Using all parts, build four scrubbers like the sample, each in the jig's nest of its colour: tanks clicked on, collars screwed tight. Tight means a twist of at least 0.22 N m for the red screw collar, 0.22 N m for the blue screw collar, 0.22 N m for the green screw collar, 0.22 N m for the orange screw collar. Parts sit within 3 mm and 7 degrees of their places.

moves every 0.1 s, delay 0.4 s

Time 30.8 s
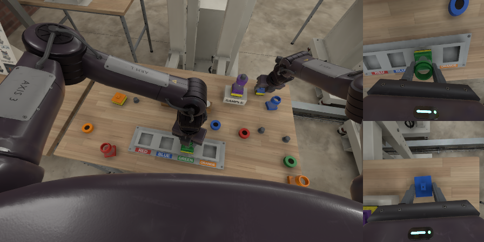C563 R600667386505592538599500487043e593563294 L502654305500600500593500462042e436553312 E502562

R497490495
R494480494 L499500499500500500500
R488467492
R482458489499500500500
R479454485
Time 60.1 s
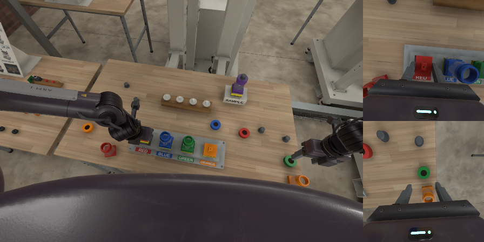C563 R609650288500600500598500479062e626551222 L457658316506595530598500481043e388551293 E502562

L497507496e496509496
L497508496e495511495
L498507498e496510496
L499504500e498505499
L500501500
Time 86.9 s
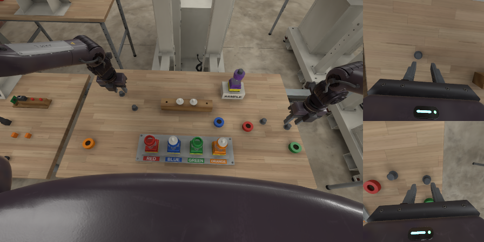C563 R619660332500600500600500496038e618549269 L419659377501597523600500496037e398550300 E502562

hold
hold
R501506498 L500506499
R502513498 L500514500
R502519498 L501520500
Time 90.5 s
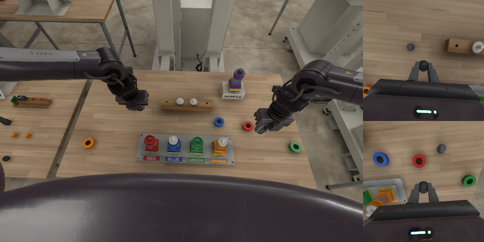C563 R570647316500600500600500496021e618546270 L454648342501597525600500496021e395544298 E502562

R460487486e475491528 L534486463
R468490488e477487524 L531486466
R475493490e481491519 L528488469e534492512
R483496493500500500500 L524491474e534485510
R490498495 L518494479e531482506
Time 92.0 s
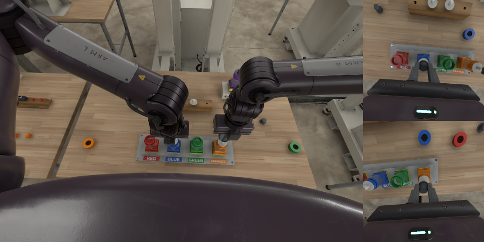C563 R535636304500600500600500496021e601541290 L488635306501597524600500496021e426533310 E502562

R501509499 L500509497
R500508499 L500508498
R499507499 L499507499
R499505499 L499505499
R499503499 L499504499
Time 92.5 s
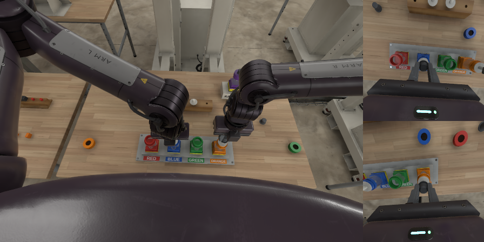C563 R535639304500600500600500496021e601542290 L488638306501597525600500496021e427535311 E502562

R499502498 L499503498
hold
R499500499
hold
hold
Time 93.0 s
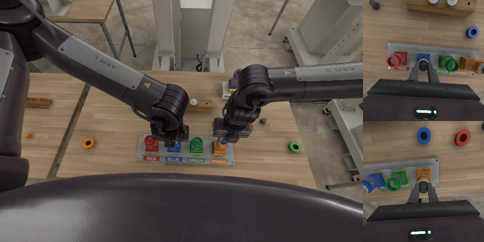C563 R535642304500600500600500496021e601544290 L488641306501597525600500496021e428537311 E502562

R499503499 L500503499
R500506499 L500506499
R500506499 L499506499
R499504499500500500517 L499504499500500500517
R499502498 L499503499
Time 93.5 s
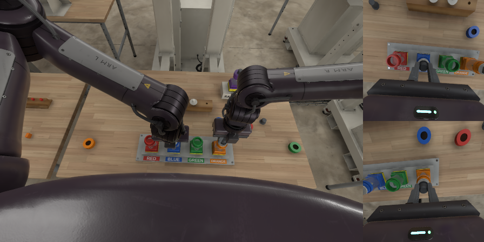C563 R535643304500600500600500496021e601544290 L488642306501597525600500496021e428538311 E502562

hold
hold
hold
hold
hold
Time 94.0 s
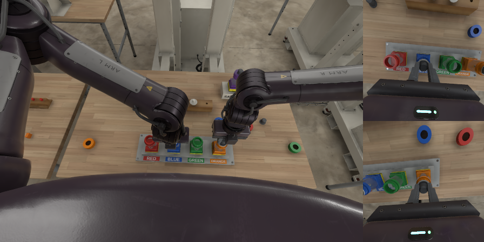C563 R535645304500600500600500496021e601546291 L488644306501597525600500496021e428539312 E502562

hold
hold
hold
R499498499 L499498499
R499490499 L500491500
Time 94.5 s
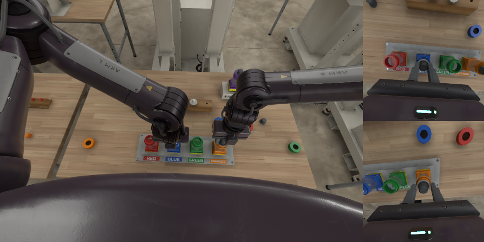C563 R535645304500600500600500496038e601546291 L488644306501597525600500496035e428539312 E502562

R500482499 L501484503
R503475501 L505482514498500500500
R508474504 L510485525496500500490
R517486510 L515494536495500500500
R528501516e514497485 L518504543495500500500e512502502
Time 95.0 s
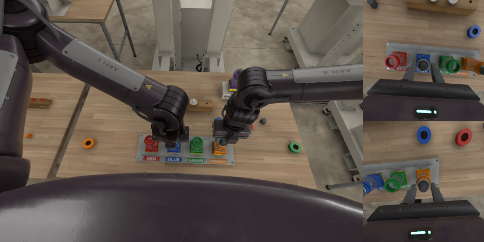C563 R535641304500600500600500496038e601544290 L488641306501597525600500496038e428537311 E502562

R536512521e516501483 L520510546494500500500
R540518524e515505484 L521511547494500500500
R541520524 L520511546494500500500
R541520523 L519511545495500500500
R540520523 L516510542495500500500
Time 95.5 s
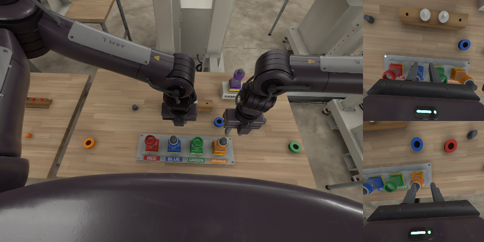C563 R547637311500600500600500496038e609540282 L497640327501599515600500496028e432536312 E502562

R540520523 L514509538495500500500
R540519524 L511508531496500500500
R540519523 L509506524498500500500
R536518522 L506503516499500499500
R532516519 L503501509
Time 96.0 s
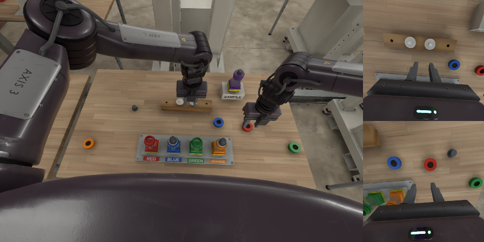C563 R572650326500600499600500496038e613545276 L507647353500600502600500496028e450545312 E502562

R526512515e493504511
R520509511 L498499499
R513504509
R507503504
R503501501
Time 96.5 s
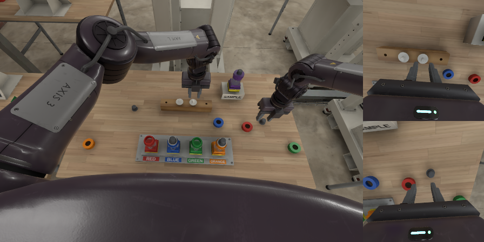C563 R589659336500600499600500496038e611548278 L510648359500600500600500495028e460549309 E502562

hold
hold
hold
hold
hold
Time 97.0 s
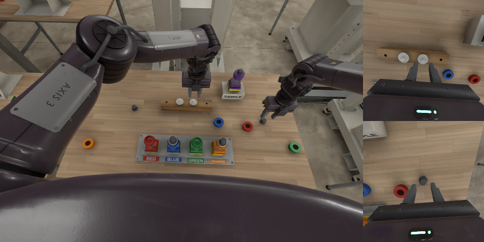C563 R594661339500600500600500496038e610549279 L510648360500600501600500496028e460549309 E502562

hold
L497499497
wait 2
L498499498
hold
R498503498 L498503498
R498510498 L498510497
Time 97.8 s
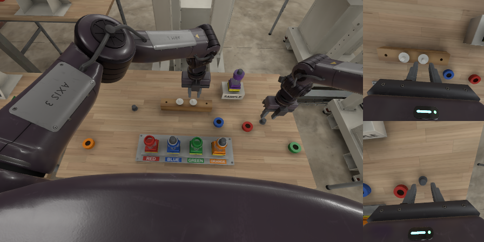C563 R594661339500600500600500496038e611549279 L510648360500600501600500496028e460549309 E502562

R498516498 L498517497
R498520498 L498520498
R498518499 L498518498
R499512499 L498512498500500500500
R499505499 L498506498
R499501498
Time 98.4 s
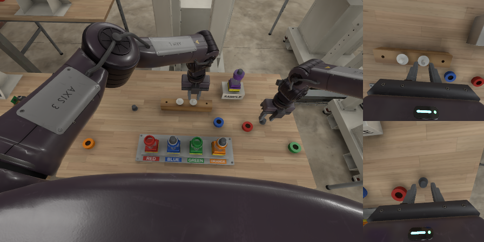C563 R593667339500600500600500496038e609552281 L510655359500600500600500496028e462554309 E502562

hold
hold
R499499499500500500462 L497499498500500500472
hold
L498499497
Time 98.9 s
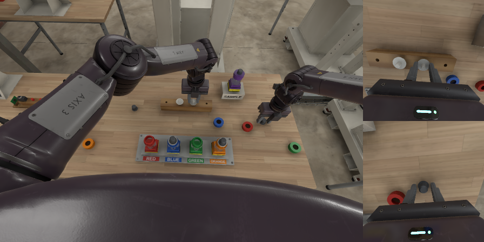C563 R593671339500600500600500496038e608554282 L510659360500600500600500496028e464557308 E502562

hold
R499498498
hold
hold
hold
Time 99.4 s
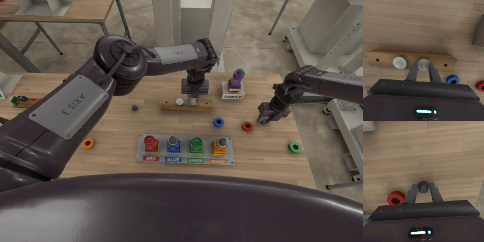C563 R593671339500600500600500496021e608554282 L510659359500600500600500496028e464556307 E502562

hold
hold
hold
hold
L498489497
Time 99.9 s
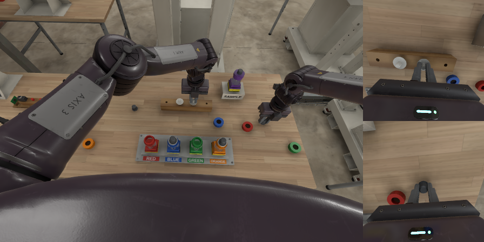C563 R593671339500600500600500496021e608554282 L509659360500600500600500496010e464556307 E502562

L498479497
L497469498
L498462496
L498462489
L498467480
L499476468e482481503
L500485456e482485502
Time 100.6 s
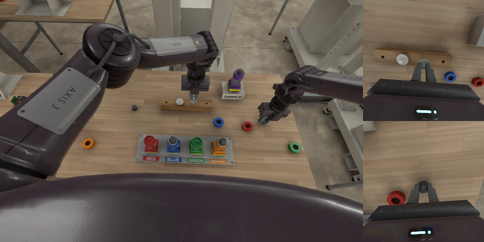C563 R593671339500600500600500496021e608554282 L509649359500600501600500496010e459548310 E502562

L500490449
L499492446
L500491446
L501492447e497486498
L500494450e500487498
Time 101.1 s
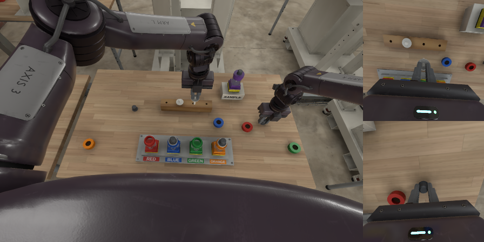C563 R593672339500600500600500496021e608554282 L510635344500600501600500496010e447538311 E502562

L500496455e501495499
L500498463
L499501472
L499502480
L499501488
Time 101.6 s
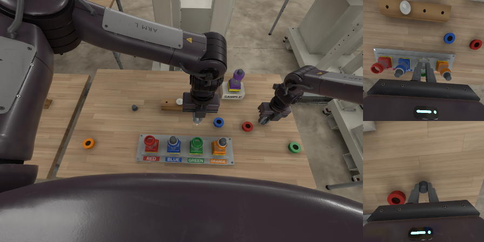C563 R593671339500600500600500496021e608554282 L511631316500600500600500496010e442533311 E502562

L499501494
hold
hold
hold
hold
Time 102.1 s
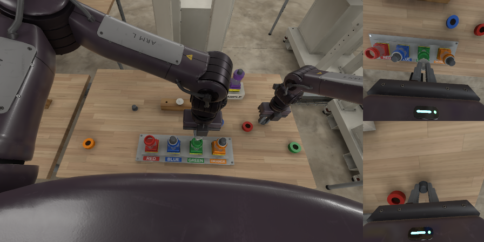C563 R593671339500600500600500496021e608554282 L511632305500600500600500496010e443534311 E502562

hold
L500499499
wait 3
L498504499505500500500
L498508498510500500500
L499512497512500499500
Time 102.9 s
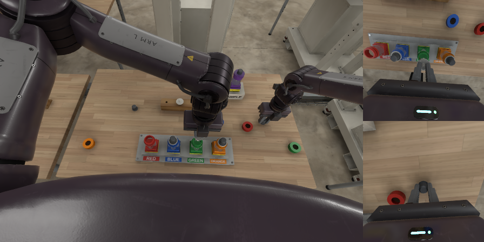C563 R593671339500600500600500496021e608554282 L511632305500600500600500496010e443534311 E502562

L499516497510500499500
L498521497506500500500
L498522499
L499518500
L499513499
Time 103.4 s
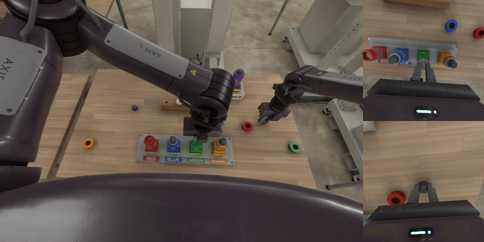C563 R593671339500600500600500496021e608554282 L511637304501599515600500496010e448535311 E502562

L498508499
L498506498
L498506497
hold
hold
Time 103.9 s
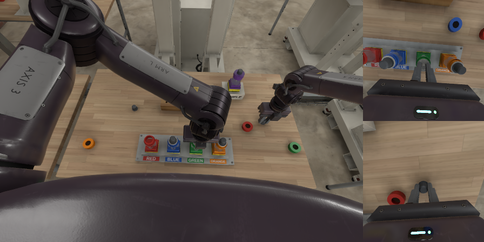C563 R593671339500600500600500496021e608554283 L511645305501598517600500496010e450540312 E502562

L498500497
L498494497
L498486498
L499479499
L499478498e499485498
L499480498
